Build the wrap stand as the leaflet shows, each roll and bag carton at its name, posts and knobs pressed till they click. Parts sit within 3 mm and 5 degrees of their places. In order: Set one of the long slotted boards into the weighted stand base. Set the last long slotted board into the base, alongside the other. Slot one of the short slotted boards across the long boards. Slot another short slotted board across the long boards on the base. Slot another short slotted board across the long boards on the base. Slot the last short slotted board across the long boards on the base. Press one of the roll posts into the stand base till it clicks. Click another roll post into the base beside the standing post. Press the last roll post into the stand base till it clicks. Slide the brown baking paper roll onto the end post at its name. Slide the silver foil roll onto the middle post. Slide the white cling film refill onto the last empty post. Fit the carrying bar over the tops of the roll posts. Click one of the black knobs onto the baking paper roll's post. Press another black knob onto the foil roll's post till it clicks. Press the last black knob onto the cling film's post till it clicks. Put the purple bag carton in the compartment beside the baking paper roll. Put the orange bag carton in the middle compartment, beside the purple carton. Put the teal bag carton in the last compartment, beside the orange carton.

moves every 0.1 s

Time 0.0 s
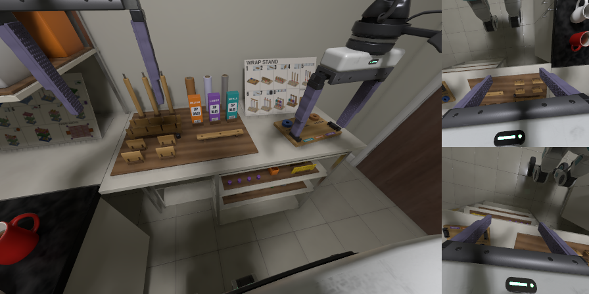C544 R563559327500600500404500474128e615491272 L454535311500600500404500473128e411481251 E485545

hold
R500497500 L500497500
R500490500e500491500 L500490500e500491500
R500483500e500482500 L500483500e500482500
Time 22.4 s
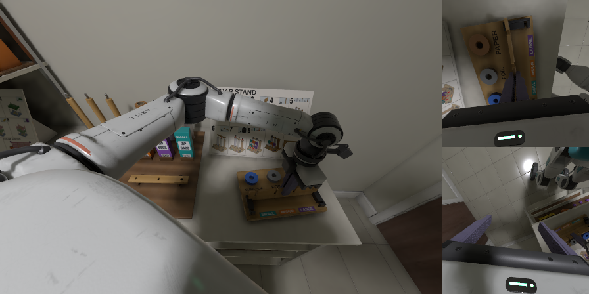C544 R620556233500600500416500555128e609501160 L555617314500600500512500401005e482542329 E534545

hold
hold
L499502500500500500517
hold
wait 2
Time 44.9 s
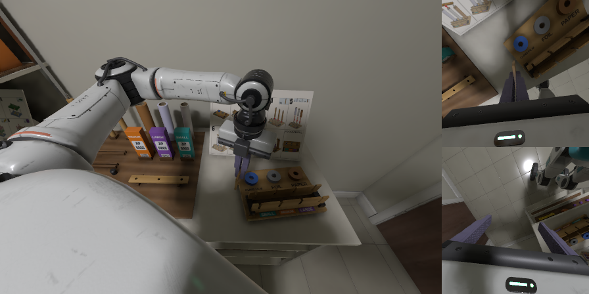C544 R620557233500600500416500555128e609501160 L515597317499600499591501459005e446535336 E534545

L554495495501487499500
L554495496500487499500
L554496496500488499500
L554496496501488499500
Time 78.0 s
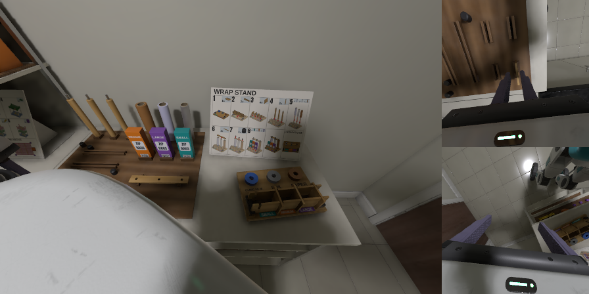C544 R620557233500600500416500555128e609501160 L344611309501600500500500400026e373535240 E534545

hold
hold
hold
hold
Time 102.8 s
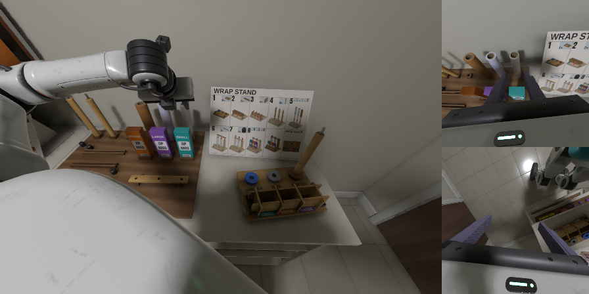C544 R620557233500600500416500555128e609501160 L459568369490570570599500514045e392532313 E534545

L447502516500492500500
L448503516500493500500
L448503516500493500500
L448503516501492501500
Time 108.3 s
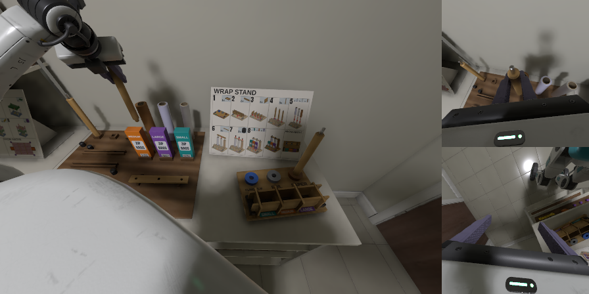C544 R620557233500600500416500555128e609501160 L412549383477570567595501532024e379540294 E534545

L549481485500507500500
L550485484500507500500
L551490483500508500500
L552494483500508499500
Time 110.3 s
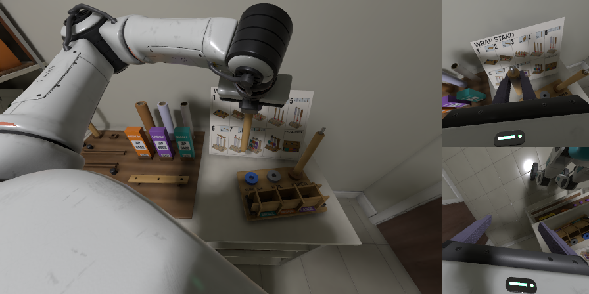C544 R620557233500600500416500555128e609501160 L524559347516571569597501477024e446515333 E534545

L549517483500508499500
L548517483500508499500
L546517484500507500500e537504495
L541517486500506500500
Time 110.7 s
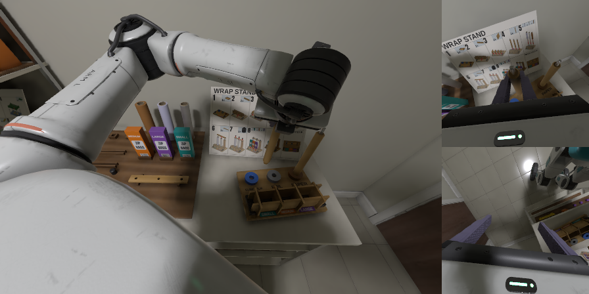C544 R620557233500600500416500555128e609501160 L545567340523571567594501466024e464518332 E534545

L528519491500505499500
L514521495
L505519499
L501516500
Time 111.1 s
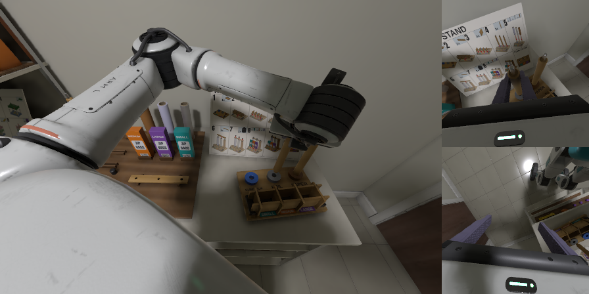C544 R620557233500600500416500555128e609501160 L554576338527570566593500462024e471522331 E534545

L499509500
L499503500
hold
hold
L500503500
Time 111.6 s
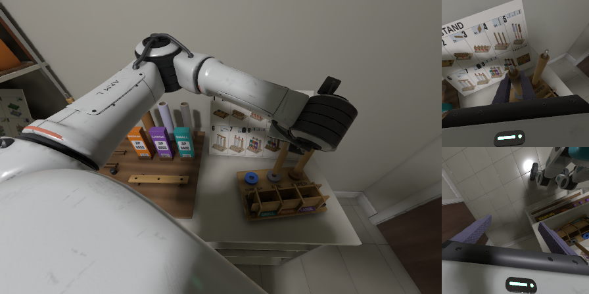C544 R620557233500600500416500555128e609501160 L553578338527570566593500462024e471524332 E534545

L500506500
L500508500
L500509500
L500510500
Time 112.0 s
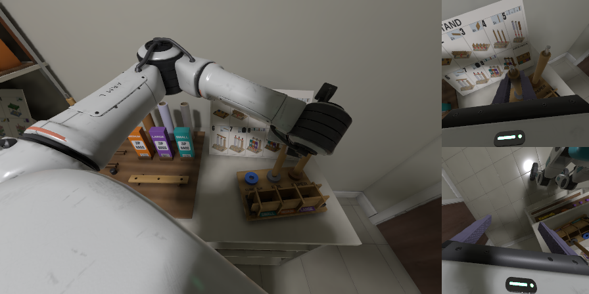C544 R620557233500600500416500555128e609501160 L553581338527570566593500462024e471526332 E534545

L500512500
L500513500
L500513500
L500516500
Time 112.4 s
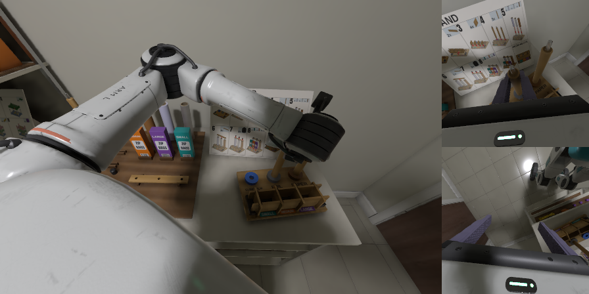C544 R620557233500600500416500555128e609501160 L554585338527570566593500462024e472528333 E534545

L500520501
L499521500
L499521500
L499521500497501502500
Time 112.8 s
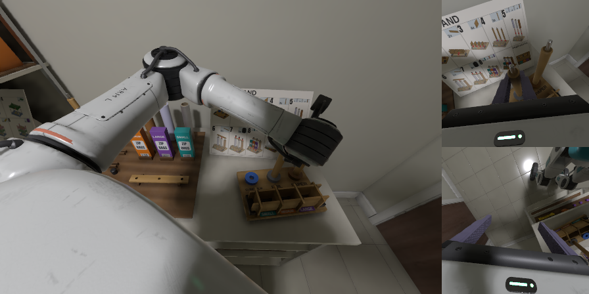C544 R620557233500600500416500555128e610501160 L554585339528568568593500462024e473529333 E534545

hold
L499519500
L499515499
L498510499e499499500
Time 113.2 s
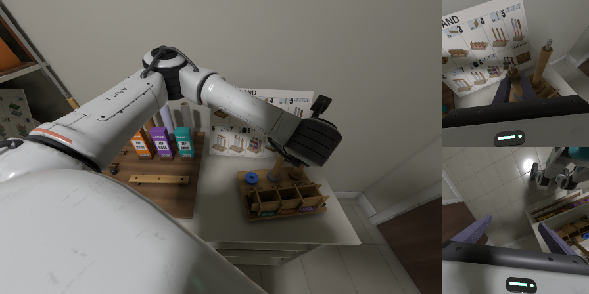C544 R620557233500600500416500555128e609501160 L554585338528568568592500462024e472528333 E534545

L498505499
L498501499
L499498499
L499497499
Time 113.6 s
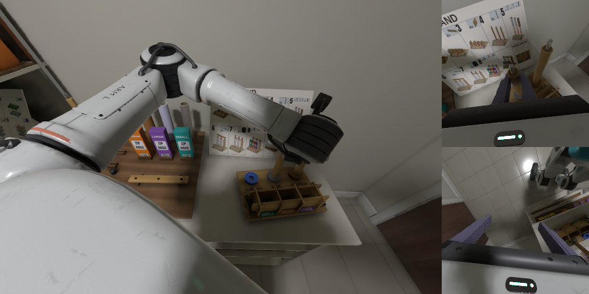C544 R620557233500600500416500555128e609501160 L553585338527570566592500462024e472527332 E534545

L499496499
hold
hold
L499496499499500500517
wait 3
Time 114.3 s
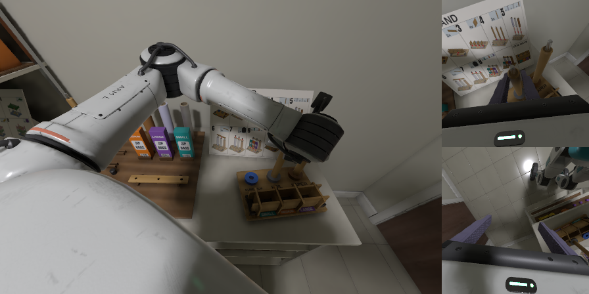C544 R620557233500600500416500555128e609501160 L553584338527570566592500462041e471527332 E534545

hold
hold
L499498498
L496494492501500500500
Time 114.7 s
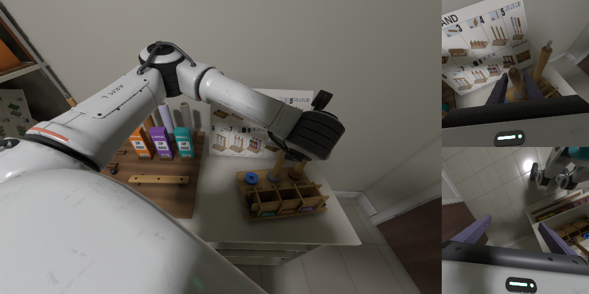C544 R620557233500600500416500555128e609501160 L553584337527570565592500462041e471526332 E534545

L494487485
L492481480
L489477479
L487474481e499480496
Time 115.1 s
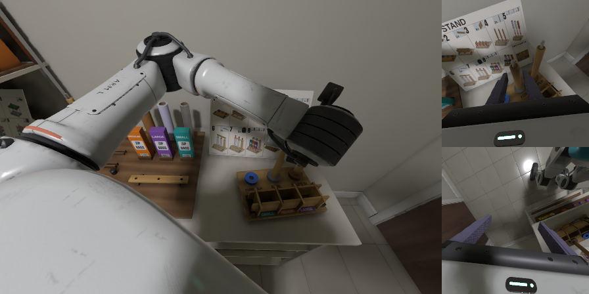C544 R620557233500600500416500555128e609501160 L550576329528570566592500461041e472522331 E534545

L482474491500498501504e491468495
L475474506500496501500e477466497
L467477519500495500500e465479502
L461482527499494500500e457493506
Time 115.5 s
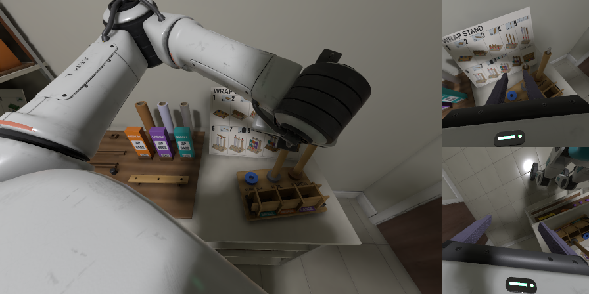C544 R620557233500600500416500555128e609501160 L539565331524570568594500466044e463510330 E534545

L457490529499493500500e453501507
L454498528500492500500e453505505
L451502525501492501500e454507502
L450504522500492501500e453508499
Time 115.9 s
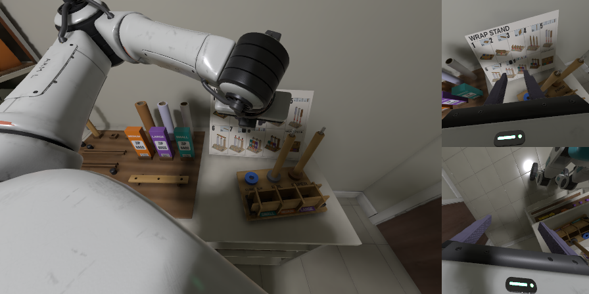C544 R620556233500600500416500555128e609501160 L519562342517570569597500476045e442512332 E534545

L449504519500492500500
L448504518500492500500
L448504517500491501500
L448503517500491501500
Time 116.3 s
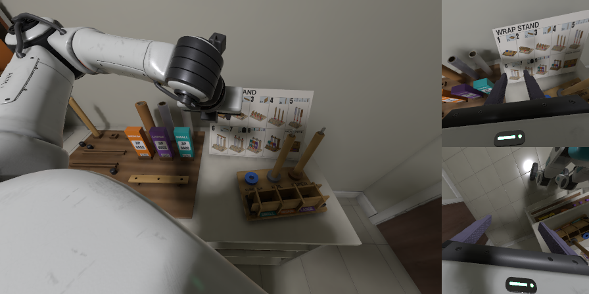C544 R620556233500600500416500555128e609501160 L496564350509570571599500488045e420518329 E534545

L448503518500492501500
L448503518500492500500
L448504517500491500500
L448504517500492501500
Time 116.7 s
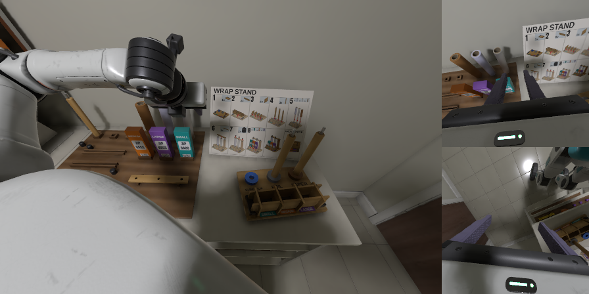C544 R620556233500600500416500555128e609501160 L473566357500570571600500500045e399528318 E534545

L448503517500492501500
L448503517500491500500
L448503517500491500500
L448503517501492500500
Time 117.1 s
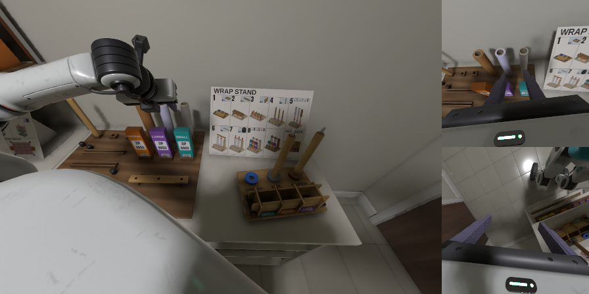C544 R620557233500600500416500555128e609501160 L450567365491571570599500513045e384537303 E534545

L448503517501492501500
L448503517500492501500e484517470
L449503517500492500500e489516474
L449504517500492500500e491513476
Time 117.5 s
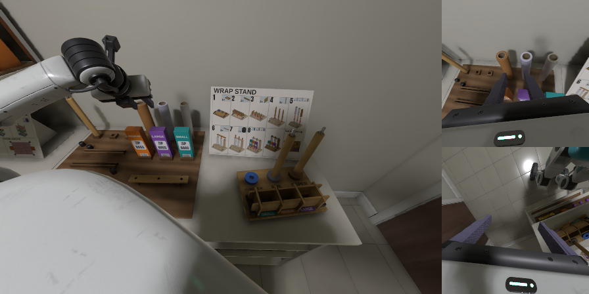C544 R620556233500600500416500555128e609501160 L429568371484570569597500523045e376544289 E534545

L448504516500492500500e493509478
L448503516500492500500e494507481
L448503517501491500500e496506486
L448503517501491501500e497504490
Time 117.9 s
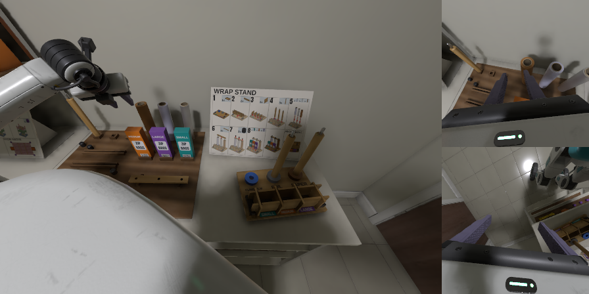C544 R620557233500600500416500555128e609501160 L403571379475571566593500536045e374548281 E534545

L449503517500492501500e499502495
L449503516500492500500e499501496
L448503515501492500500e500502498
L448503514500492501500
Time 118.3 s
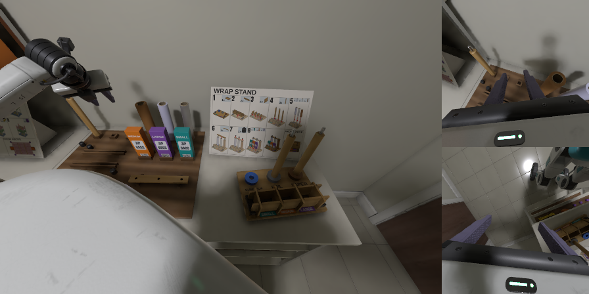C544 R620557233500600500416500555128e609501160 L380572386467571562588500547045e374548279 E534545

L448503512500492501500
L447503508501492500500
L447503504501492500500
L449502501501492500500e500501500
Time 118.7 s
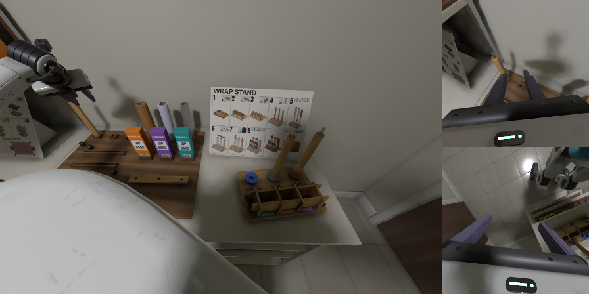C544 R620557233500600500416500555128e609501160 L357574389460571558582500557045e374547279 E534545

L459501499500493501500e501503502
L471501499500495501500
L484501500
L494500500
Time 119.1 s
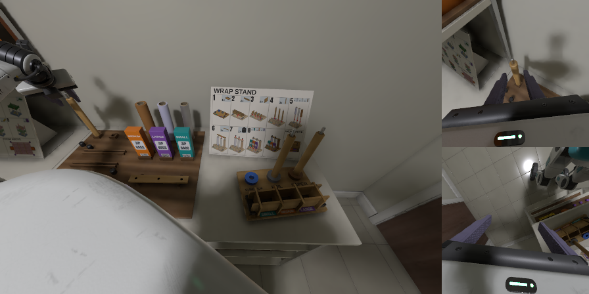C544 R620556233500600500416500555128e609501160 L343574389455571555578500563045e374548280 E534545

L499500499500499500500
hold
hold
L497505504
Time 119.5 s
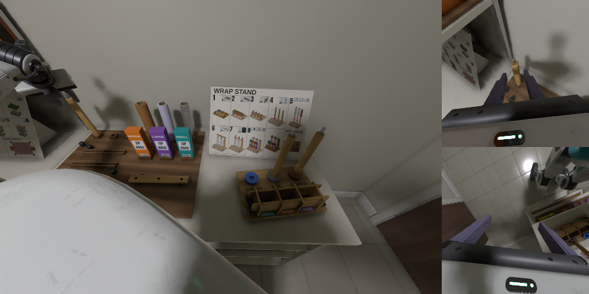C544 R620556233500600500416500555128e609501160 L343574388455571554577500564045e374548280 E534545

L494509508
L492512510
L492514511
L492514511
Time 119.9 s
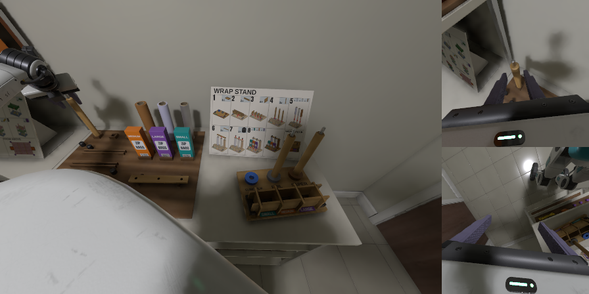C544 R620556233500600500416500555128e609501160 L339579392455571554577500564045e374546282 E534545

L491514511
L491514512
L492514511
L493512509
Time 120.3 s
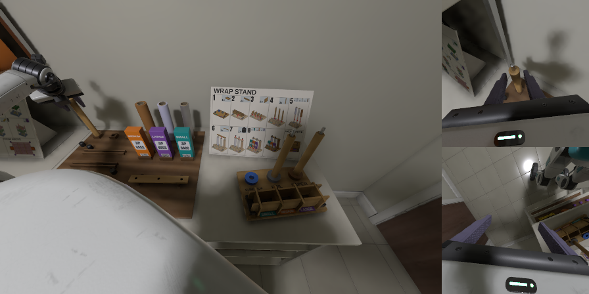C544 R620556233500600500416500555128e609501160 L336586397455571554577500564045e376545287 E534545

L495510507500500500460
L497505505500500500460
L499502502501500500460
L499501500501500500464
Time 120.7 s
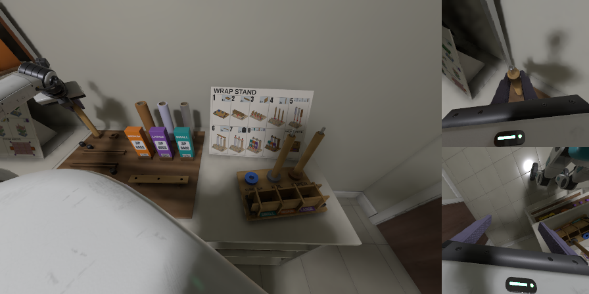C544 R620557233500600500416500555128e609501160 L334588400455571554577500564024e376544289 E534545

L500501500500500500500
L500501500
hold
hold
hold
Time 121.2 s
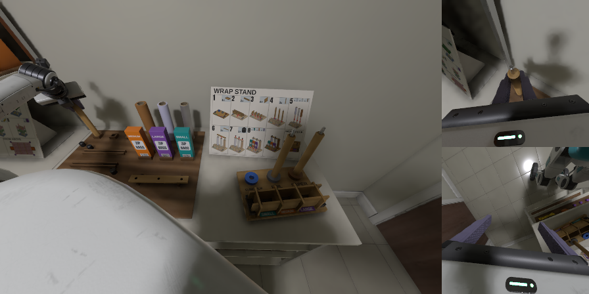C544 R620557233500600500416500555128e609501160 L334588400455571554577500564024e376544289 E534545

hold
L500491500
L501481500
L503472499501500501500e500501501
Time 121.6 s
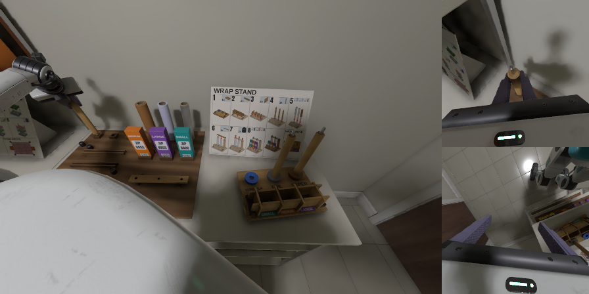C544 R620556233500600500416500555128e609501160 L334583399455571554577500564023e377544289 E534545

L508467498502501501500e500505498
L520467494505502501500e496508488
L532468491508503502500
L539469488509504503500
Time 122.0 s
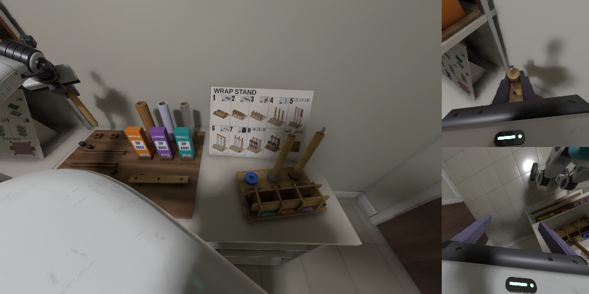C544 R620557233500600500416500555128e609501160 L345569396455564562579497561024e375547284 E534545

L543470488509505503500
L544472487508505502500e497508485
L545472486505505500500e499507492
L545472486503505499500e500502499
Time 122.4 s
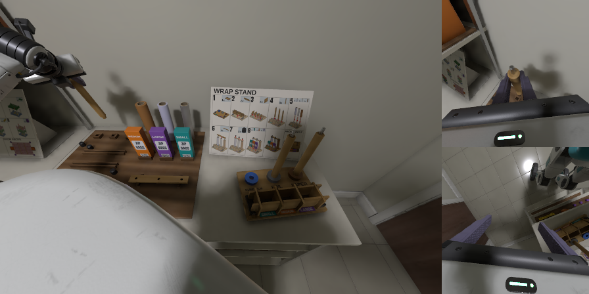C544 R620557233500600500416500555128e609501160 L364556391458556571584493554024e374550277 E534545

L545473486502506498500e501498504
L546473486500506498500e502498509
L546473486500505498500
L547473486500505498500
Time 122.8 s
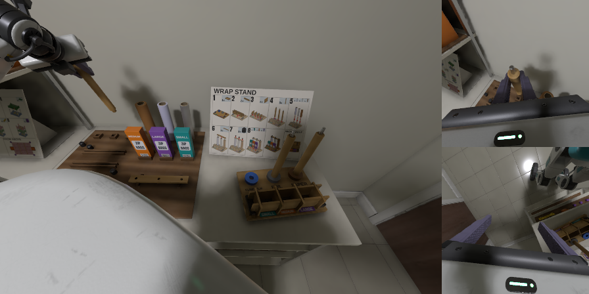C544 R620557233500600500416500555128e609501160 L384544384465556575587490548024e374549280 E534545

L547474485499506498500
L548478484499506497500
L550483484499506497500
L552491484499506498500
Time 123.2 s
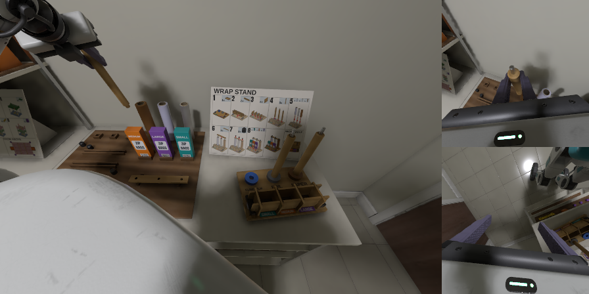C544 R620557233500600500416500555128e609501160 L405535377474558577591487540024e376544288 E534545

L553498483499506498500e509490520
L553503483499506498500e510491521
L553505483498506498500
L553507482498506497500
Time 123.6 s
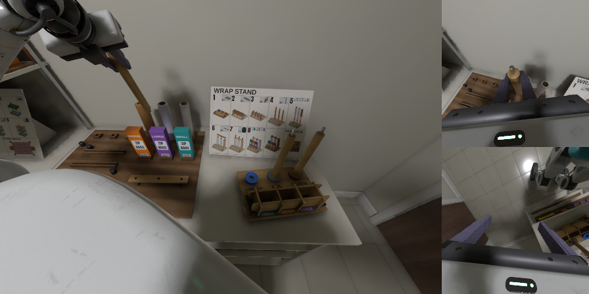C544 R620556233500600500416500555128e609501160 L428536370482560578593485532024e380539297 E534545

L553507482498506497500
L552508482498506498500
L552507483498506498500
L552507482498506498500
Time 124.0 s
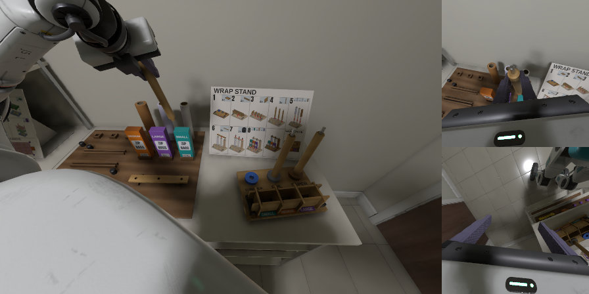C544 R620556233500600500416500555128e609501160 L451539362491562578595483525024e388531308 E534545

L551508482498506498500e527477525
L551511482499506498500
L550512482499506498500
L550516483498506499500
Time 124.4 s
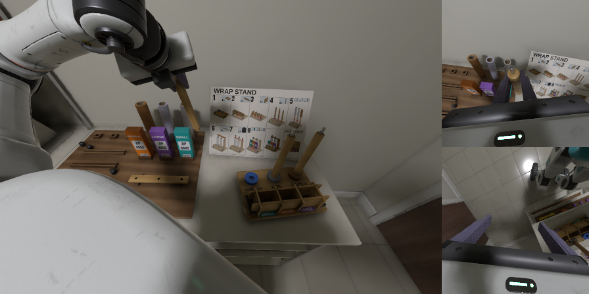C544 R620557233500600500416500555128e609501160 L473545355499563577597481517024e401522319 E534545

L549518483498506499500e538479519
L548520483499506499500e538472512
L548520483499506499500e540469508
L547520483499506500500e545469505
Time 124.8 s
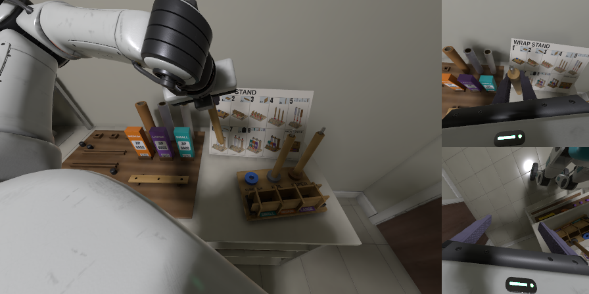C544 R620557233500600500416500555128e609501160 L495554348506564576598481509024e420511326 E534545

L547520483498506502500e550476505
L546520483497506503500e553487505
L545521483497505505500e555489502
L540519484498505507500e553486496
